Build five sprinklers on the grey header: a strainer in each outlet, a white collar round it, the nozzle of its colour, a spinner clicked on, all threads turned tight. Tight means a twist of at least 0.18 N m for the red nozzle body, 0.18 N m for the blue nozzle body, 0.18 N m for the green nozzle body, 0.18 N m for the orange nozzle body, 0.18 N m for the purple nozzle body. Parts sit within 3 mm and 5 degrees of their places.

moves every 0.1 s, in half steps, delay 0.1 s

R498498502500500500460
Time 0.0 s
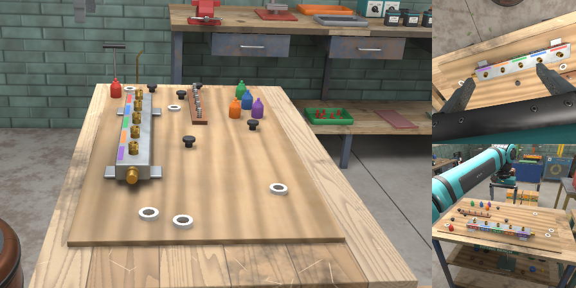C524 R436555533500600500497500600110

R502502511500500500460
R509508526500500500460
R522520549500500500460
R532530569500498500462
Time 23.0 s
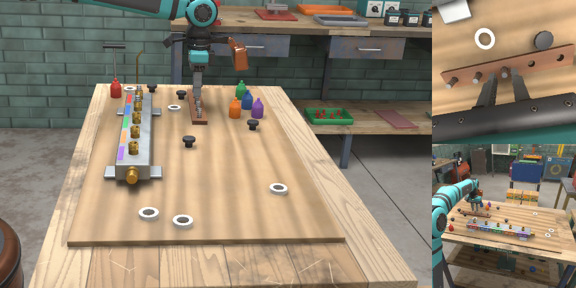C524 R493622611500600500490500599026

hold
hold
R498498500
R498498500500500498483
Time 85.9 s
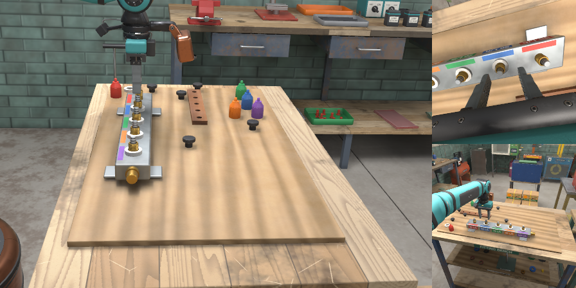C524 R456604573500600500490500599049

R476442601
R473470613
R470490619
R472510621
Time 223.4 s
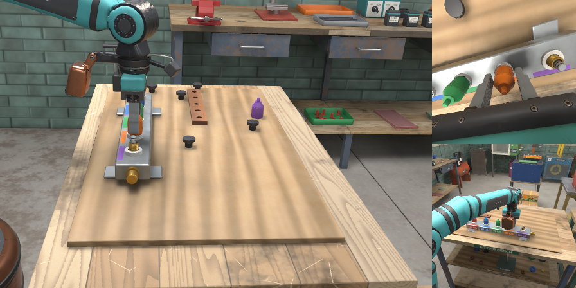C524 R461614526500600500520500402041

R498498502500374500500
R498496502500374498500
R498496502500372498500
R498496502498372498500
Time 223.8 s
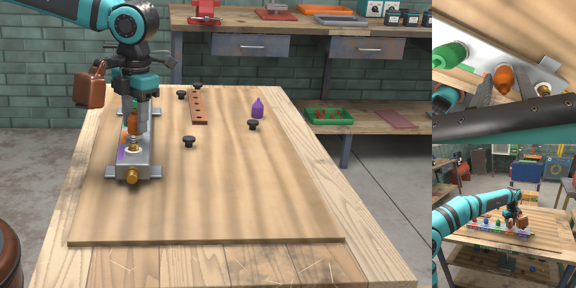C524 R461614526499600501577501436041

R498498502498372500500
R498498502500374500500
R498498502500374500500
R498498500500374498500
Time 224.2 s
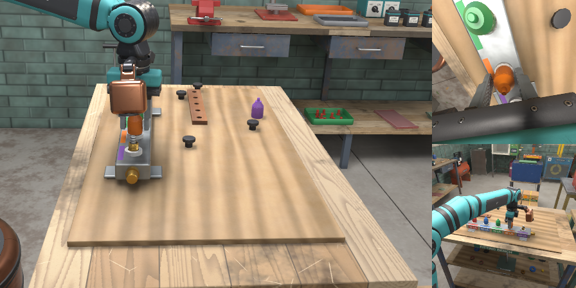C524 R461614526499600500600501509041

R498496502500372498500
R498496502500372498500
R498496502500372500500
R498498502500374500500
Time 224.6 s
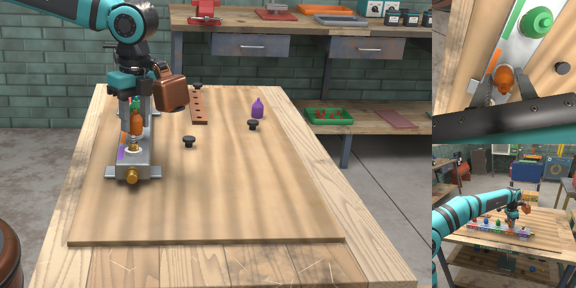C524 R461614526500600500564500577041

R500498500500374500500
R500498500500372500500
R498498500500372500500
R498498502502372500500
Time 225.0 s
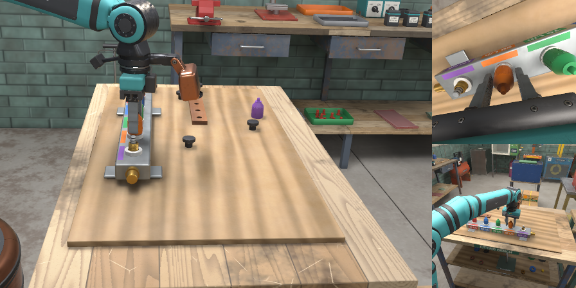C524 R461614526500600500491500600041

R498498502502374500500
R498496502502374500500
R498496502500374500500
R498496502500372500500
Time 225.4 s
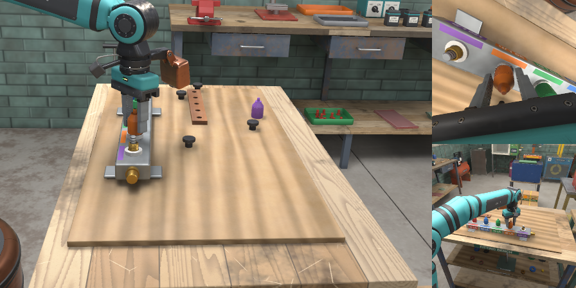C524 R461614526500600500424500565041

R498498502500372500500
R500498502500372500500
R498498502500374500500
R498498502500374500500
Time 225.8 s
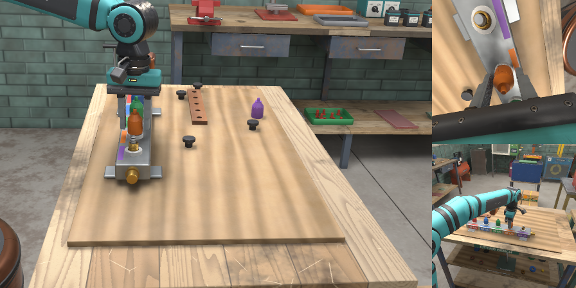C524 R461614526500600500402500482041

R498498502500396500500
R500498500500438500500
hold
hold
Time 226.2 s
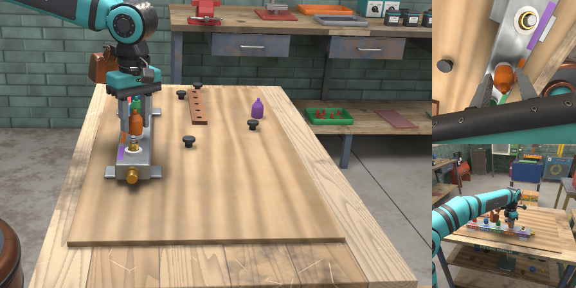C524 R461614526500600500425500433041

R498496502500500502485
hold
R498498502500500500500
hold
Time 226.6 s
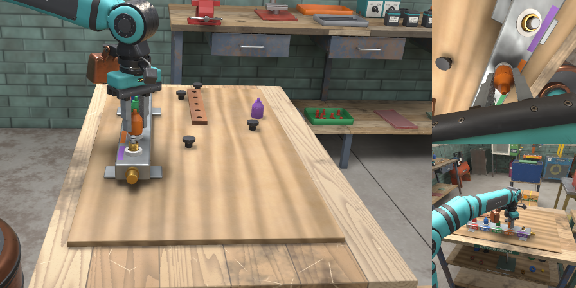C524 R461614526500600500427500432031

R498498502500524500500
R498498502500566500500
R498498502500604500500
R498498502500624500500
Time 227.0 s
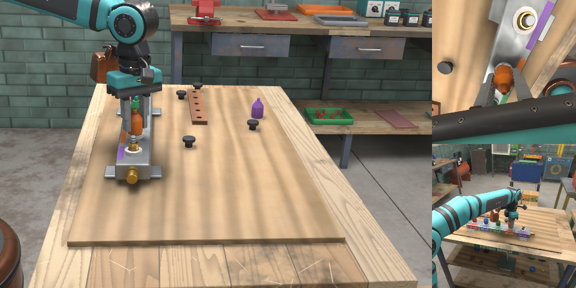C524 R461614526500600500418500443031

R498498502500628500500
R498498502500628500500
R498498502500628500500
R498498502500628500500
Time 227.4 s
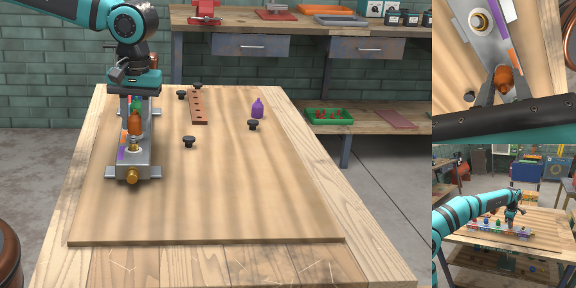C524 R461614526500600500403500526031

R498498502500630500500
R498498502500630500500
R498498502500630500500
R498498502500628500500
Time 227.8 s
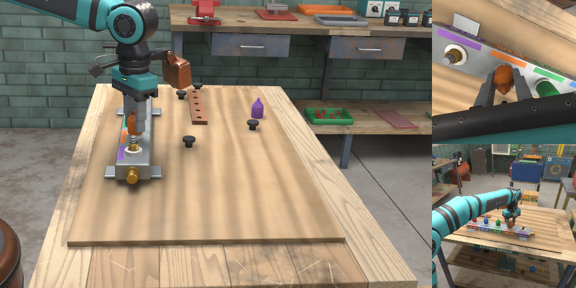C524 R461614526500600500443500582031

R498498502500628500500
R498498502500628500500
R498498502500630500500
R498498502500630500500
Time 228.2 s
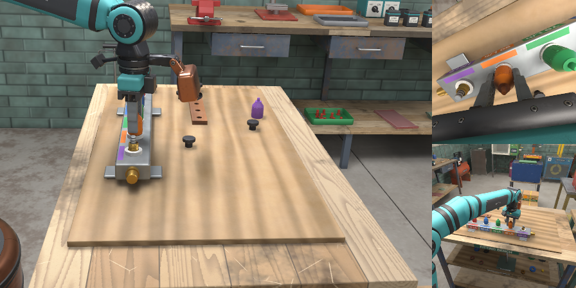C524 R461614526500600500518500598031

R498498502500630500500
R498498502500628500500
R498498502500628500500
R498498502500628500500
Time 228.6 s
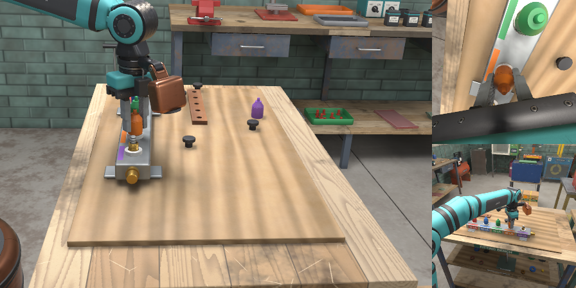C524 R461614526500600500588500548031

R498498502500630500500
R498498502500630500500
R498498502500630500500
R498498502500628500500
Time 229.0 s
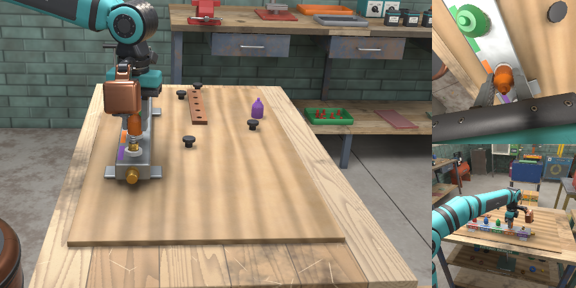C524 R461614526500600500598500480031

R498498502500620500500
R498498502500606500500
R498498502500586500500
R498498502500566500500
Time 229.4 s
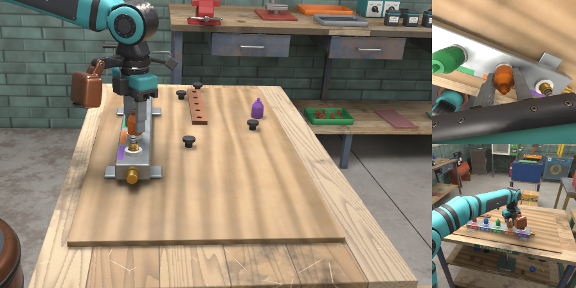C524 R461614526500600500559500419031

R498498502500550500500
R500498502500538500500
R500498502500526500500
hold
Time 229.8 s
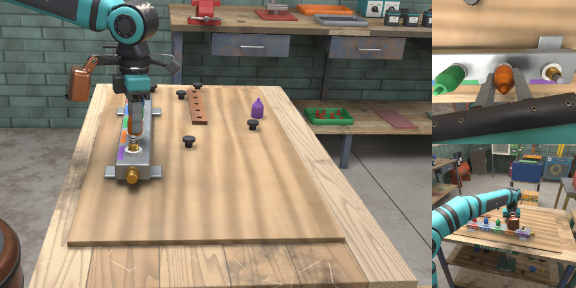C524 R461614526500600500529500404031

hold
hold
hold
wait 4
R498500502500526500500
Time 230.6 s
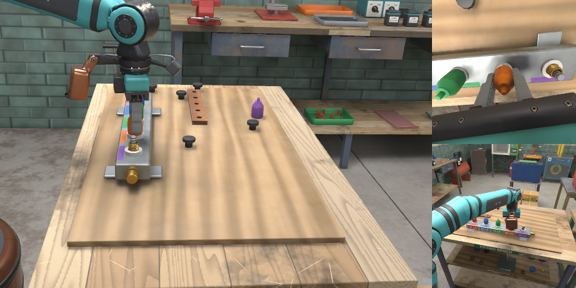C524 R461614526500600500523500403031

R498500502500546500500
R498500502500546500500
hold
hold
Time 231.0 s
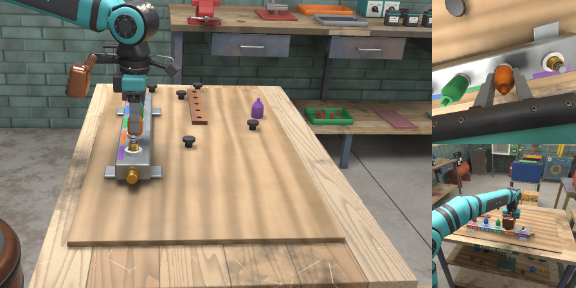C524 R461614526500600500505500400032

hold
hold
R498498502500502500514
hold
hold
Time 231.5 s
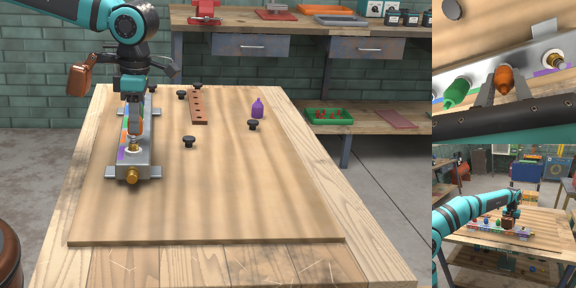C524 R461614526499600500501500400045

hold
R498488502500494498500
R498470502500482498500
R501446504500466500500
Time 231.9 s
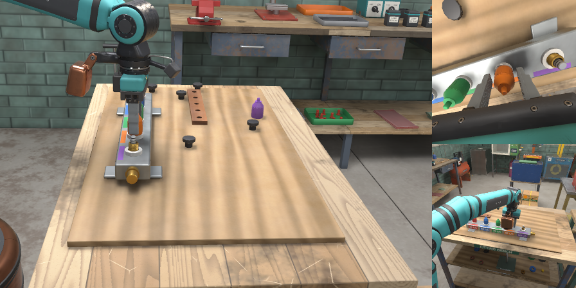C524 R461613526500600500504500400045

R508422512500448500500
R522408524500434500500
R536402539500422500500
R553410554500416500500
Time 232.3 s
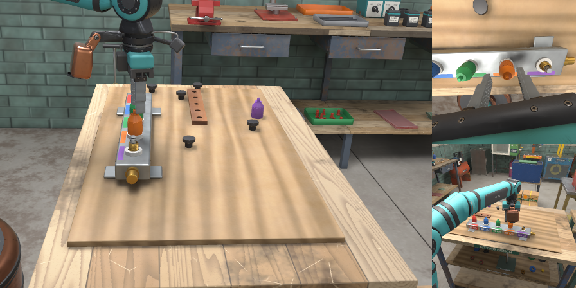C524 R464600529500600500534500406045

R567424567500414500500
R579442579500414498500
R584460586500412498500
R587476589500412498500
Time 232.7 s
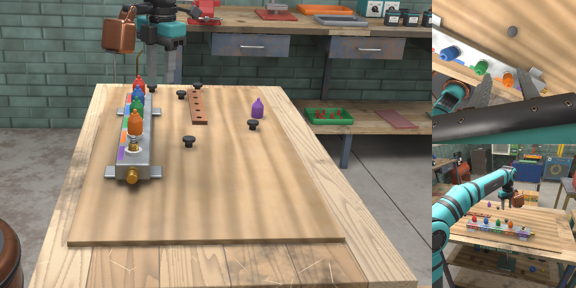C524 R476588540500600500577500436045

R589488589500412500500
R589500589500414500500
R589508591500414498500
R587514589502414498500
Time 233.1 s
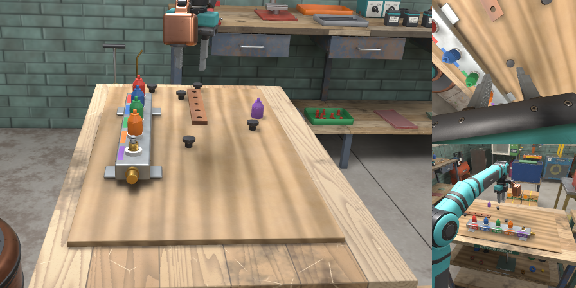C524 R492586556499600499599501485045

R586518589502412498500
R586524587500412500500
R586530587500414498500
R586534585500414498500
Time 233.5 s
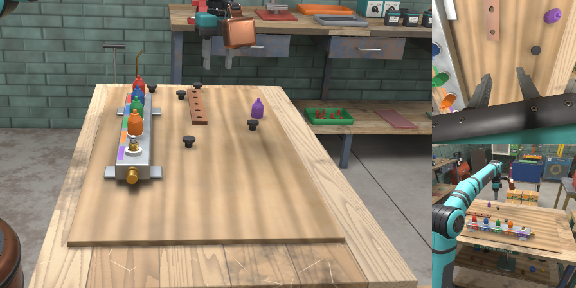C524 R508590571499600499592501538045

R584540584502414498500
R583546582502414500500
R579554579502414500500
R572558572500414500500
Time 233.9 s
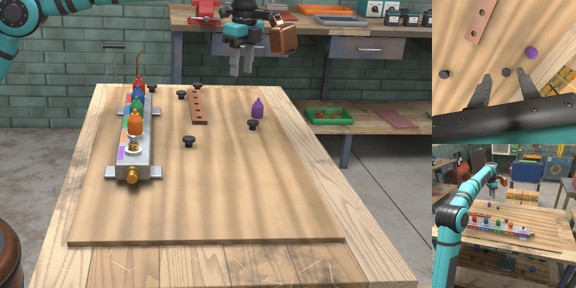C524 R523598586499600500560501580045

R562560562500412498500
R546556547502420498500
R529552530502430498500
R516542515502448498500
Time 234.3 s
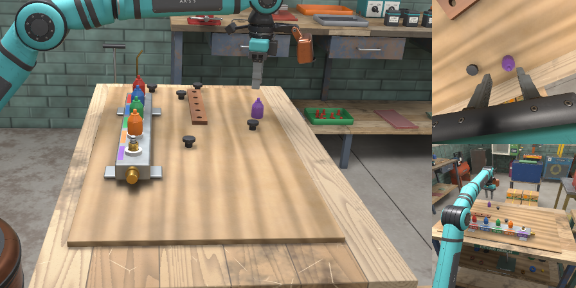C524 R534608597500600500512500599045

R505530507500464500500
R500514502500480500500
hold
hold
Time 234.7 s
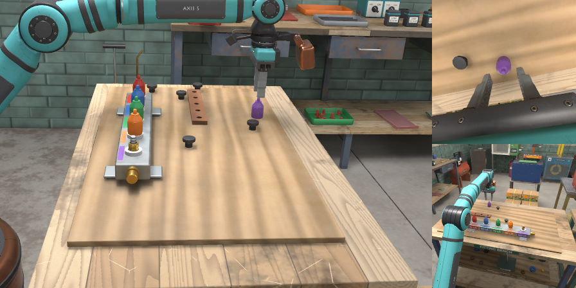C524 R536614598500600500491500600045

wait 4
R498496498
R499496496
hold
hold
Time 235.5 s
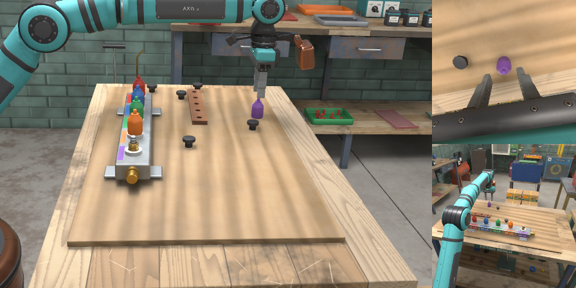C524 R536614598500600500491500600045

hold
R498508500
R498520500
R498544500
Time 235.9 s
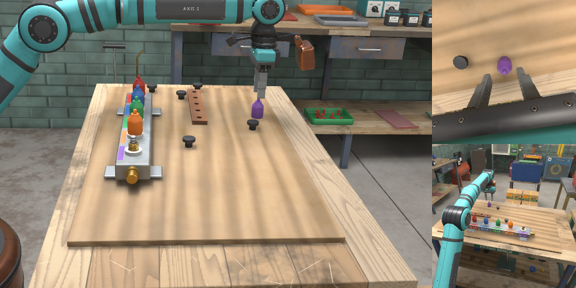C524 R536615598500600500491500600045

R498560500
R498562500
R498552500
R498534500
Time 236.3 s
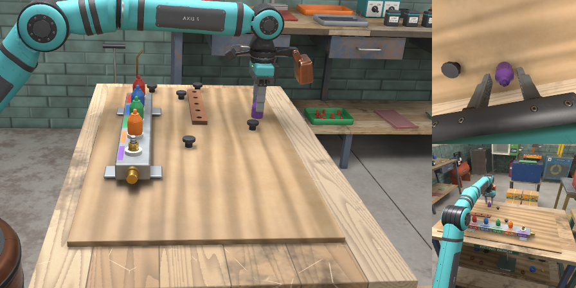C524 R536625598500600500491500600045

R498518500
R498506500
hold
hold
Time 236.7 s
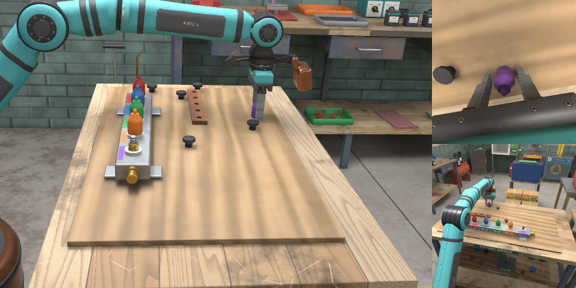C524 R536629598500600500491500600045

R498498498500500500479
hold
hold
R498498500
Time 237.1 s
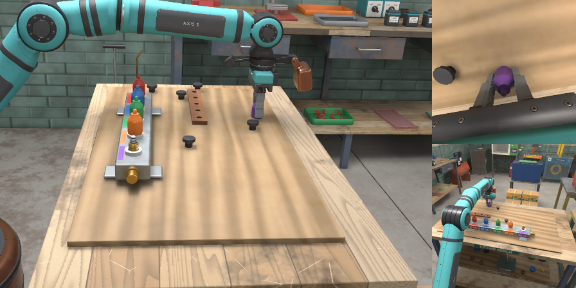C524 R536629598500600500491500600031

R496494499500500498493
R493482493
R485466483
R469456460
R451452436
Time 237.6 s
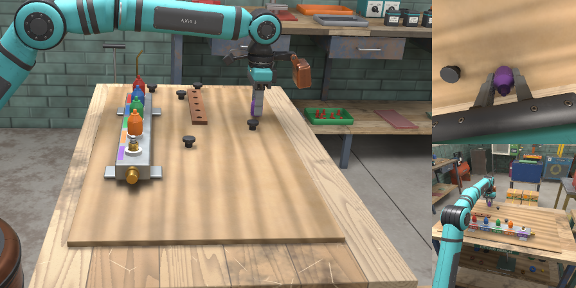C524 R534626596500600500491500600031

R434452415
R424452403
R421456398
R419460396
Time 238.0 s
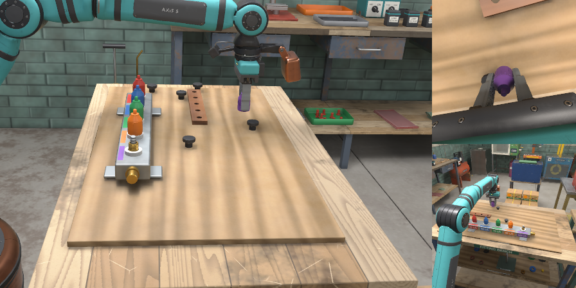C524 R523618581501600500491500600031

R417464396
R417466396
R417466396
R418468394
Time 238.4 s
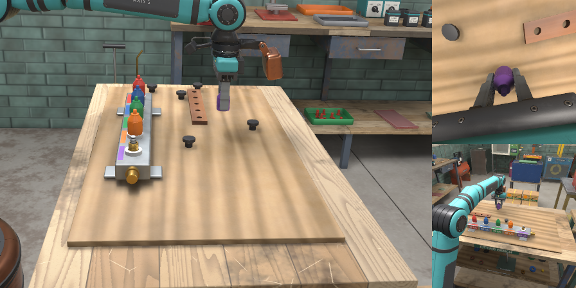C524 R509612563501600500491500600031

R418470394
R417472396
R417474396
R417476396
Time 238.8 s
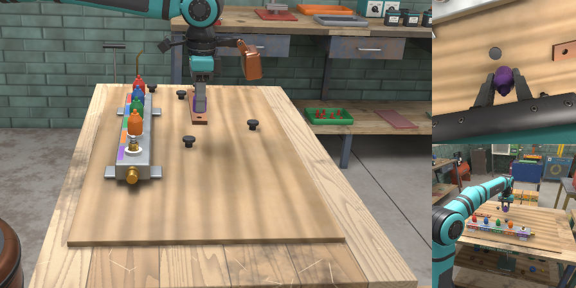C524 R494607544501600500491500600031

R416478393
R415478395
R415482395
R417484396
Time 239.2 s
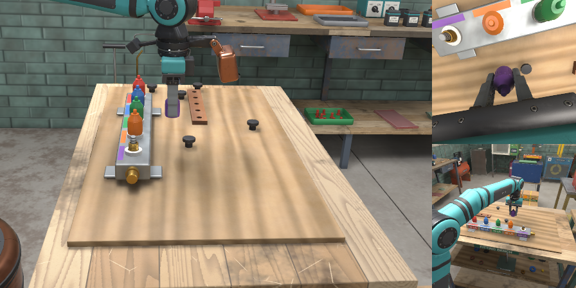C524 R480604525501600500491500600031

R422492403
R432498415
R449510436
R463518457
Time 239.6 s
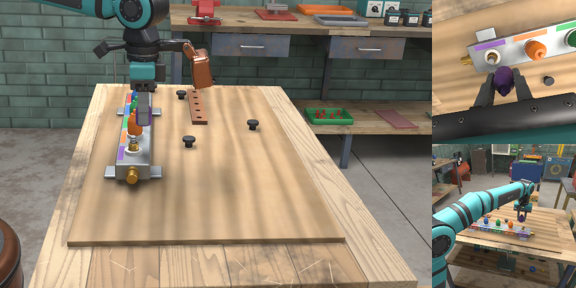C524 R467603508501600500491500600031

R480520478
R490516490
R496508499
hold
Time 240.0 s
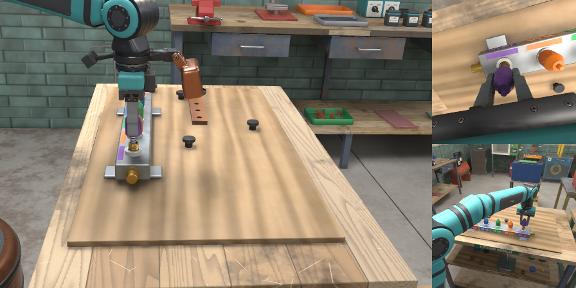C524 R463607504500600500491500600031

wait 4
R499496504
hold
hold
R497498504
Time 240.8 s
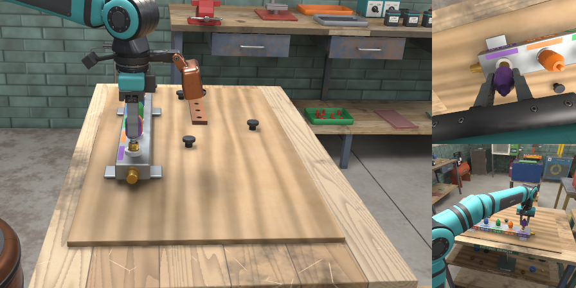C524 R464607504500600500491500600031

hold
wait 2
R498500502
R498504502
R498508502
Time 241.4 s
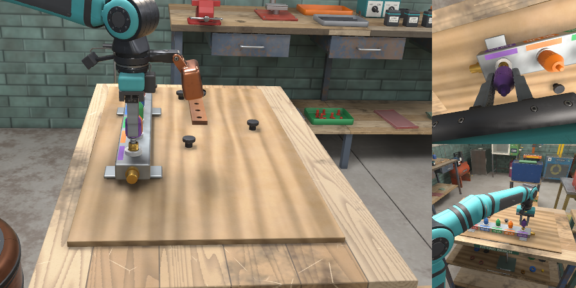C524 R463607504500600500491500600031

R498510502
R498512502
R498512502
R498510502
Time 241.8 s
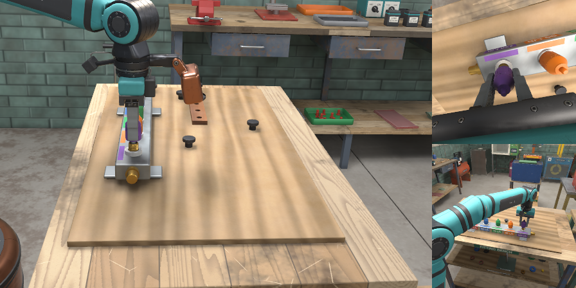C524 R463609504500600500491500600031

R498510502
R500510502
R500512502
R500512502
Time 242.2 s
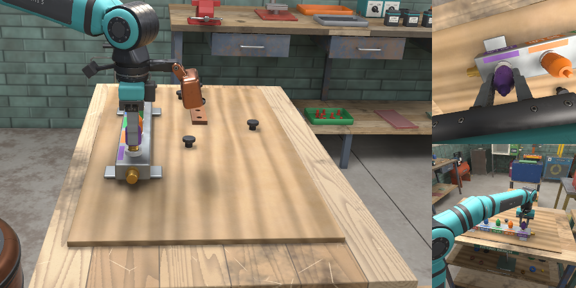C524 R463612504500600500491500600031

R498510502
R498506502
hold
R498496502
hold
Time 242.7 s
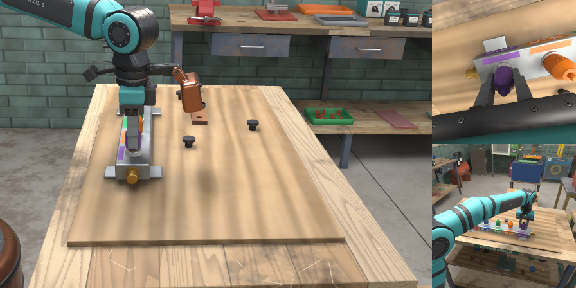C524 R463614504500600500491500600031

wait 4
R498498502500546500500
R498498502500592500500
R498498502500626500500
R498498502500634500500
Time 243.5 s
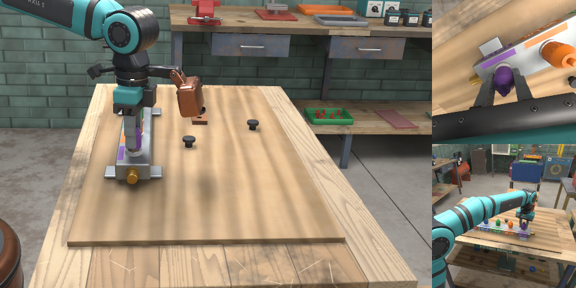C524 R463614504500600500524500597031

R498498502500636500500
R498498502500636500500
R498498502500634500500
R498498502500634500500
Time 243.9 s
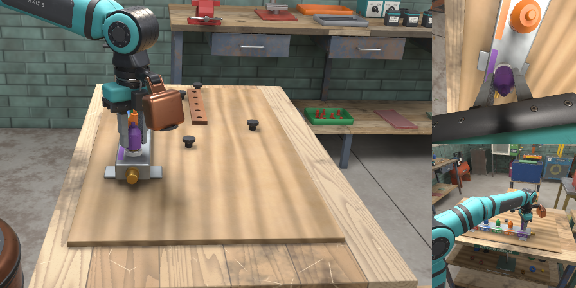C524 R463614504500600500588500548031

R498498502500636500500
R498498502500636500500
R498498502500636500500
R498498502500632500500
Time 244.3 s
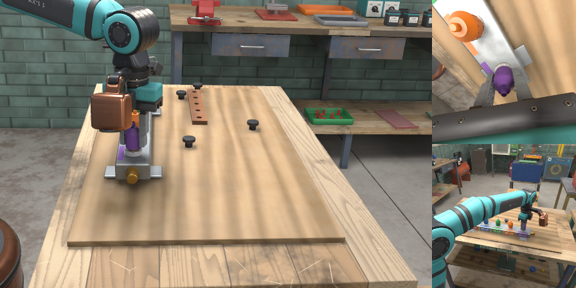C524 R463614504500600500595500467031

R496496501500616500500
R496496501500594500500
R496496501500568500500
R496496501500550500510
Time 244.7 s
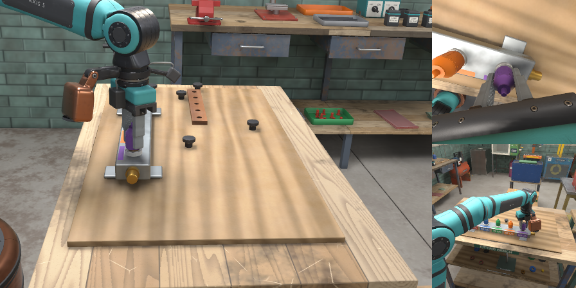C524 R463614504500600500553500415031

R498496502500530500500
hold
R499498504
R497498504500492500500
